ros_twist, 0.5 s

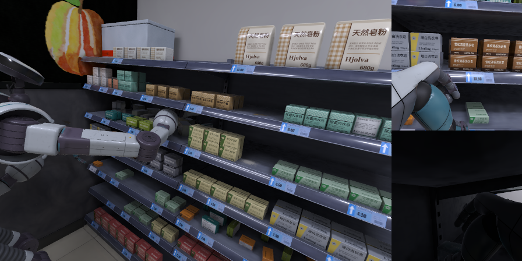R 1039 -438 1211, 75 -31 -58, 7 -84 54, 62, tips 22 16 153, 30 99 155, 6 99 154. L 554 247 833, 47 -54 -70, -88 -24 -40, 51, tips 22 -22 153, 29 -93 154, 6 -94 154. Base. Camera -149 -1159 1501, 80 53 -26, 57 -81 10

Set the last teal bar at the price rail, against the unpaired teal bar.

right_twist: {linear: {x: 0.008, y: -0.012, z: -0.009}, angular: {x: 0.06, y: 0.01, z: -0.12}}
right_gripper: {position: 0.062}
right_thumb: {thumb_x: 0.000, thumb_y: 0.000, thumb_z: 0.000}
right_index: {index_x: 0.000, index_y: 0.000, index_z: 0.000}
right_middle: {middle_x: 0.000, middle_y: 0.000, middle_z: 0.000}
left_twist: {linear: {x: 0.000, y: 0.000, z: 0.000}, angular: {x: 0.00, y: 0.00, z: 0.00}}
left_gripper: {position: 0.051}
left_thumb: {thumb_x: 0.000, thumb_y: 0.000, thumb_z: 0.000}
left_index: {index_x: 0.000, index_y: 0.000, index_z: 0.000}
left_middle: {middle_x: 0.000, middle_y: 0.000, middle_z: 0.000}
cmd_vel: {linear: {x: 0.000, y: 0.000}, angular: {z: 0.000}}
